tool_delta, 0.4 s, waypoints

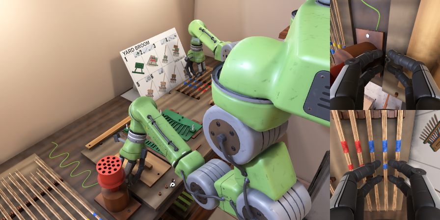R 149 671 1204, 0 100 1, -77 -1 63, 13, tips 18 -15 147, 18 14 147, -18 14 147, -18 -14 147. L -141 701 544, -25 91 -34, 53 42 74, 9, tips 18 13 147, 18 -12 147, -18 -11 146, -18 12 147. Base. Camera 748, -1 60 80, 100 2 0

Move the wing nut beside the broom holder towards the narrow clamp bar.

R499501516500500500499i500499500m500499500r500501500 L501504510500501503501t500500500i500499500m500498500r500501500 B500500500
